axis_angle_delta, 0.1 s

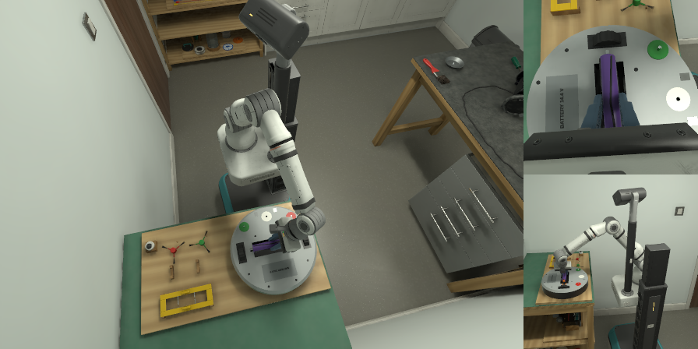R 89 574 986, 49 -6 -87, -9 -100 1, 24. Base. Camera 189 784 1930, -14 -46 -88, -95 30 -1

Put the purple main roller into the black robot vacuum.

position: -0.1 -0.1 -0.9; rotation: 0.97 -0.24 -0.01 0.4; gripper: 0.0
base: 0.0 0.0 0.0
